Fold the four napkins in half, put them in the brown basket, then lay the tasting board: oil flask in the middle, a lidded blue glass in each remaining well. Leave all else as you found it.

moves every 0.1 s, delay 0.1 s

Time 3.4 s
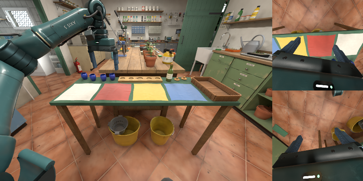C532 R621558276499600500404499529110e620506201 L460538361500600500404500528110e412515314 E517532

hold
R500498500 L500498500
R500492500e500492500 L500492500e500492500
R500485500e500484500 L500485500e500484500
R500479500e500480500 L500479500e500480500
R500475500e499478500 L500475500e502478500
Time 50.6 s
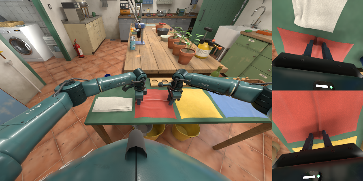C545 R555623346500600500503500600025e605554292 L502624347500600500503500600025e438563309 E500545

hold
L500504500
R500503499499500500493 L500504500500500500492
hold
hold
R500504500 L500503501
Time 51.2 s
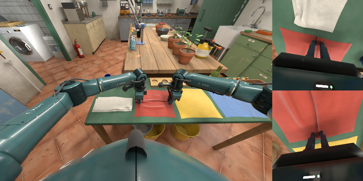C545 R555623346500600500503500600018e605554292 L502624347500600500503500600018e438563309 E500545

R500504500500500500492 L500503501499500500493
hold
L500503500500500500500
R501503500
R501503500499500500495 L500504500500500500494
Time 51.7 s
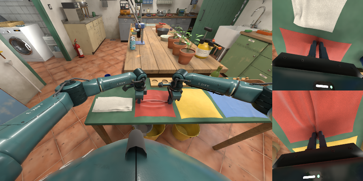C545 R555623346500600500503500600011e605554292 L502624347500600500503500600011e438563309 E500545

R501503500500500500495 L500504500500500500494
R500504500500500500500 L499504501
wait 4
R501503500
hold
L499503501
R500504500
hold
L499504501
hold
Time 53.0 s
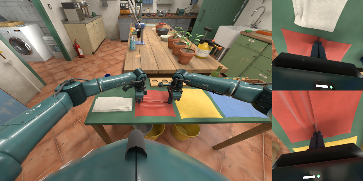C545 R555623346500600500503500600003e605554292 L502624347500600500503500600002e438563309 E500545

R501503500
hold
R500504500
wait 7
R501503500 L499503501
hold
L499504501
R500504500
hold
hold
hold
hold
L499503501
hold
R501503500
L499504501
hold
R500504500
hold
hold
hold
hold
hold
hold
L499503501
hold
L499504501
R501503500
hold
hold
R500504500
hold
hold
hold
hold
L499503501
hold
hold
R501502500 L499502501
R501500500 L499500501
R500496500 L499495502
R500491500 L499491501
R500487501 L500487500
R500485501 L500485501
R500484501 L500484502
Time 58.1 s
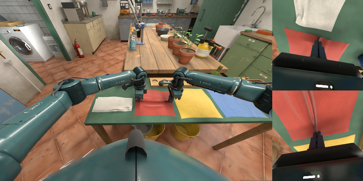C545 R555619346500600500503500600003e606552292 L502620347500600500503500600002e437560310 E500545

R500484502 L500483502
R500484502 L500483502
R500483503 L500484503
R500484503 L500485503
R500485504 L501485503
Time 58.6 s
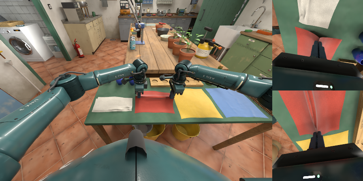C545 R555610347500600500503500600003e606548292 L502611348500600500503500600002e437556311 E500545

R500485505501500500500 L500485504501500500500
R499486506503499500500 L500485505502499500500
R499486507503499500500 L500486507503499500500
R500486509503499500500 L500486509503499500500
R500486511503499500500 L500486510503499500500
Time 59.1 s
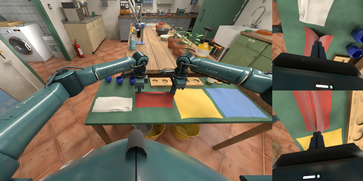C545 R555602350500600503502497600003e606545293 L502603351500600504502496600002e438551312 E500545

R500487513503499500500 L500487510503499500500
R500487514504499500500 L500487511504499500500
R500487514504499500500 L500488513504499500500
R500489514503499500500 L500488513503499500500
R499490514503499500500 L500489512502499500500
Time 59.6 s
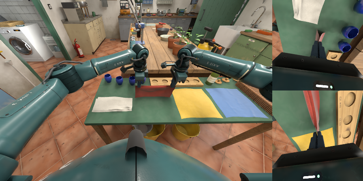C545 R555594358500599510500490599003e603543295 L502595358500599511500489599002e439547312 E500545

R500491512503499500500 L500492511502500500500
R500493510 L500493509502500500500
R500496508501500500500 L500495506502500500500
R499497505501500500500 L500498504
hold
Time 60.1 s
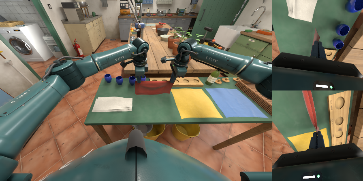C545 R554591363500599513499487599003e601541297 L502591362500599513499487599002e441544313 E500545

hold
L500500500
hold
hold
hold
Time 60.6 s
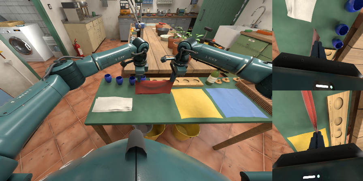C545 R554590363500599514499486599003e601541297 L502591363500599513499487599002e441544313 E500545

hold
hold
hold
hold
hold
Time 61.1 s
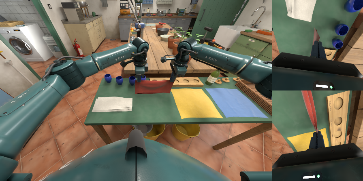C545 R554590363500599514499486599003e601541297 L502591363500599513499487599002e441544313 E500545

hold
hold
hold
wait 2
R500501500
R500502500501500500500 L501502499501499500500
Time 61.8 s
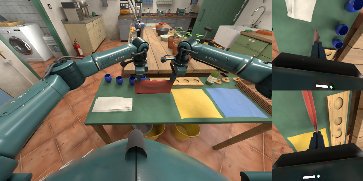C545 R554590363500599514499486599003e601541297 L502591363500599513499487599002e441544313 E500545

R500504499502499500500 L501504498502499500500
R500506498503499500500 L500506497503500500500
R500508497504500500500 L500508497504500500500
R500510496505500500500 L500509496505500500500
R500511494505500500500 L501510494505500500500
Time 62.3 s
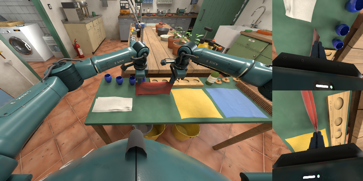C545 R554594362500598520498480598003e604543294 L502595361500598520498480598002e438547312 E500545

R500511492505500500500 L501511492505500500500
R500511491504500500500 L500511490504500499500
R500511490504500501500 L499512489504500500500
R500511489504500501500 L500512488504500500500
R500512487504500500500 L501511487504500500500
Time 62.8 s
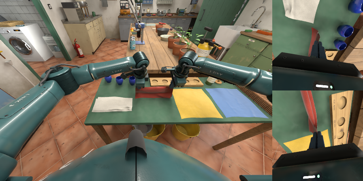C545 R554600357499596528498472596003e610546290 L502601356500596528498472596002e433551312 E500545

R500512486504500500500 L500512487504500500500
R500511486504500500500 L500512487504500500500
R501511486504500500500 L500511486504500500500
R500511486504500500500 L500511486503500500500
R500512486504500500500 L500511487503500500500e497520495
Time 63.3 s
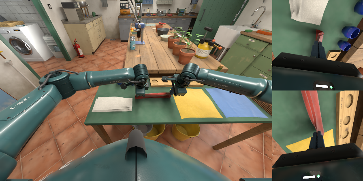C545 R554607348500593537498463593003e614549284 L503608347500593536498464593002e430555310 E500545

R500511487503500500500 L500512488504500500500e499530492
R500511487503500500500 L500512488504500500500e499532490
R500511488504500501500 L500511488504500500500e500529490
R500512488504500501500e506502492 L500511488504499500500e501527489
R501511488503500500500 L500511488504499500500e501524489
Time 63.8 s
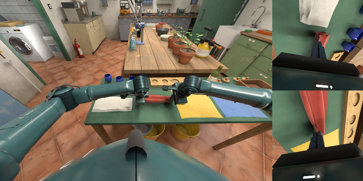C545 R555613342499591542499458591003e618551279 L503613341500591543498457590002e429570305 E500545

R500510488503500500500 L500511488503500501500e501523488
R500511488503500500500 L500511489503500501500e501522488
R501510489503500500500 L501510489503500500500e500518489
R500509490503500500500 L501509490503500500500e500516490
R500507492503500500500 L500507492503500500500e500512492
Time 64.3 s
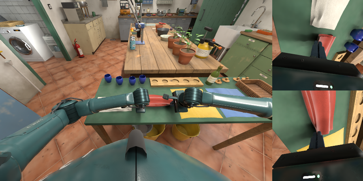C545 R555619336499588548499452588003e620553275 L503619335500588548498452588002e430582299 E500545

R500505494502500500500 L500506494502500500500e500510494
R500504496 L500504496e500506496
R500502497501500500500 L500502498501500500500e500504497
R500501499 L500501499
hold
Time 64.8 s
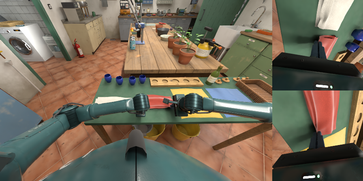C545 R555620334499587550499450587003e620554274 L503621333500587550498450587002e429585297 E500545

hold
hold
R500500500500500500521 L500500500500500500522
hold
hold
hold
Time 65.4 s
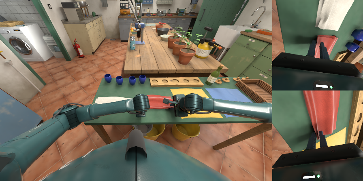C545 R555620334499587550499450587024e620554274 L503621333500587550498450587024e429585297 E500545

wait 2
R500499499 L500499499
R500497497 L500497497
R500493494 L500493494
R500489491 L500489492e502502498
R501486490 L500487490e503503498
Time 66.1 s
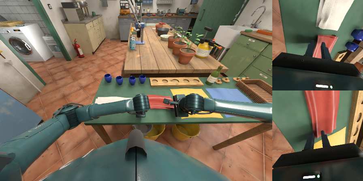C545 R555618332499587550499450587024e621553272 L503619331500587550498450586024e430585296 E500545

R501485491 L500485490e503501500
R500484494499500500503 L500483493499500500503e504498502
R500483497497500500500 L500483497497500500500
R500482501494500500506 L500483500494501500506
R500482505491500499500 L500482504491501500500
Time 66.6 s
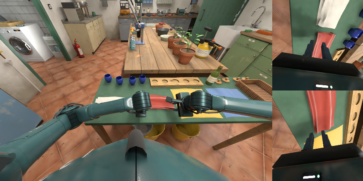C545 R555610328499588547499453588031e623549271 L503610328500588547498453588032e432584298 E500545

R500484508490500499506 L500483507490500500505
R500486510489500500500 L499486510490500501500
R500490511489501500500 L499490511489501501500
R500496512489501500500 L500495512489501500500
R500500512489501500500 L500499514489501500500
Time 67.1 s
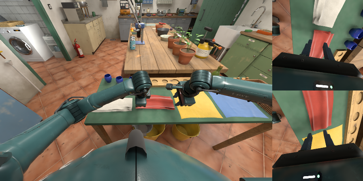C545 R555602333500596529499471596038e619546279 L502603332500596529500471596038e436579302 E500545

R500500513489501500500 L500501516490501500500
R500500515490502500503 L500501517490501500503
R500501516490502500500 L500501518490502500500
R500501515490501500500 L500500518491502500500e505482509
R500500514492501500500 L500500517492501500500e503481509
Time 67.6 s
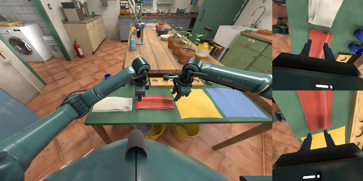C545 R555602341500600509502491600041e611546288 L502603341500600509502491600041e440572305 E500545

R500500511494501500500 L500499514494501500500
R500500507496501500500 L500500509496501500500
R501500504 L500500505498500500500
R500500502
R500500501500500500500
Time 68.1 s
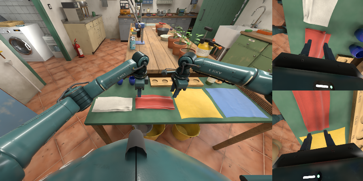C545 R555602345500600500503500600041e608546291 L502603347500600500503500600041e442568307 E500545

R500500500
hold
R500501498500500500497 L500500498
R501501494500500500497 L500501494
R501503488 L500503489500500500496
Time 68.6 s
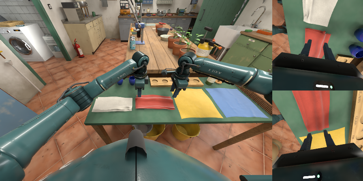C545 R555602345500600500503500600038e608546291 L503603346500600500503500600041e442569307 E500545

R500505483 L501506483e491503499
R500508481500500499497 L501508480499499500494e489502499
R501510481 L501509481
R501511483499500500497 L501512483
R501512486 L501513487
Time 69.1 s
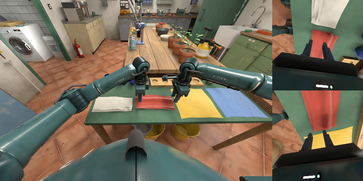C545 R555606335501600500503500600032e612548286 L503607337500600500502500600034e438572305 E500545

R500514490 L501514490
R500516492 L500515492
R500517494 L500518494500500500497
R500519496 L500519496
R500517497 L500517498
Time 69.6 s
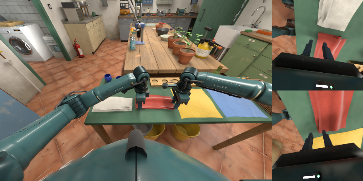C545 R555615330500600499503501600032e614551284 L503616332500600500503500600031e436577303 E500545

R500513499e500501500 L500513499
R500508500 L500508500
hold
hold
hold
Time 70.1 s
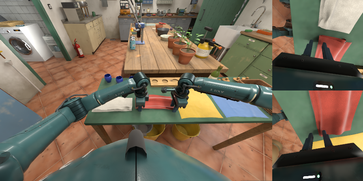C545 R555619330500600499503501600032e613551285 L503620332500600500503500600031e436578302 E500545

R500501501 L500501500
R500504503 L500504502
R500506504 L500506502
R500505502 L500505501
R500503500 L500503500
R500503500 L500503500
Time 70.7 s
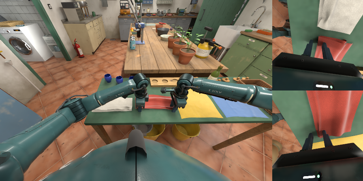C545 R555622331500600499503501600032e613552285 L503623332500600500503500600031e436579301 E500545

R500503500 L500503500
R500502500 L500503500
R500502500 L500502500
R500503500 L500502500
R500503500 L500503500
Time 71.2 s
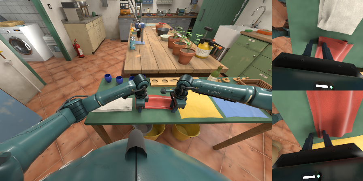C545 R555623331500600500503500600032e612553285 L503624332500600500503500600031e436580301 E500545

R500503500 L500503500
R500503500500499500500 L500504500
hold
R500503500500500500496 L500503501499500500497
R500503501 L500503502
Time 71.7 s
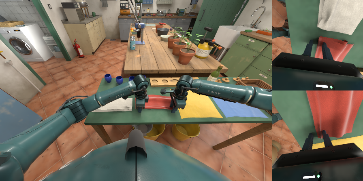C545 R555623332500600501502499600030e612553285 L503624332500600500503500600031e436580301 E500545

R501503502499500500495 L500503502500500500493
R501503502 L500503502
R500503501499500500496 L500503502499500500496
R500503502 L500503503
R501503502499500500496 L500503502499499500496
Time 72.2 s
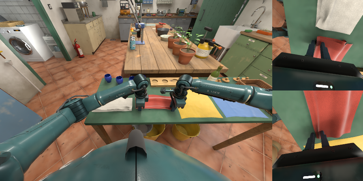C545 R555623333500600500503500600020e612553286 L503624334500600500503500600020e436579302 E500545

R501503503 L500503503
R500503502500500500494 L500503502499500500494
R500503503 L500503503
R500503502499500500495 L500503502500500500495
R501503503499500500495 L500503503500500499495
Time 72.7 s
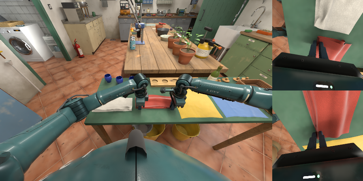C545 R555623334500600500503500600003e611553287 L503624335500600500502500600004e437579302 E500545

R501503503 L500503505
R501503503 L499503505
R501503503
R501502503
hold
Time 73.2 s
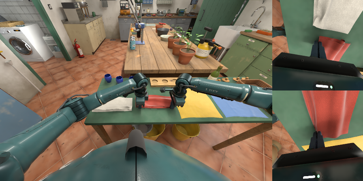C545 R555623335500600499502501600002e611553287 L504624336501600500503500600002e437579302 E500545

hold
R500503501
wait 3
R501501501 L499502502
R501499502 L499499503
R500494503 L499495504
R499489503 L500489503
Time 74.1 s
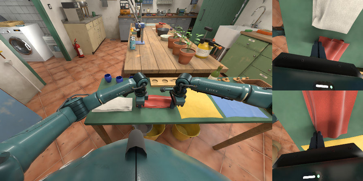C545 R555621335500600499503501600002e611553287 L503622336501600500502500600002e437578302 E500545

R499485504 L500485503500500501500
R500483505 L500483504
R500482506 L500482505
R500482507 L500481507
R500482508501499500500 L500481508501499500500
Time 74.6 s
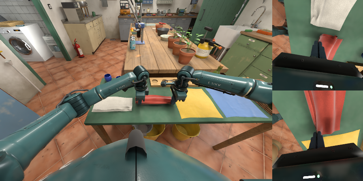C545 R555613338500600500502500600002e610549288 L503614339500600500502500600002e438573305 E500545

R499481509 L500482508
R499481510 L500481509
R500482512500499500500 L500481510
R500482513 L500482511500499500500
R500482514500499500500 L500482512
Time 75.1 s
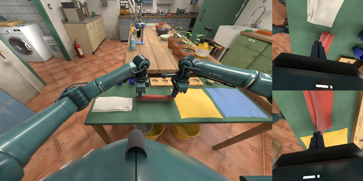C545 R555602344500600501501499600002e608546291 L503603344500600500501500600002e440567308 E500545

R500483514 L500484513500499500500
R500485515500499500500 L500485514
R500486515500499500500 L499486514500499501500
R499488515 L500487515
R500490516 L500490516500499500500
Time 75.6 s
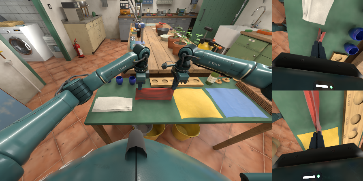C545 R555594352500600500499500600002e604542295 L503595352499600500499500600002e445559310 E500545

R500491517 L500492516
R500493517 L500492517
R500494516 L500493516
R500495514 L500495514
R500496512 L499497512
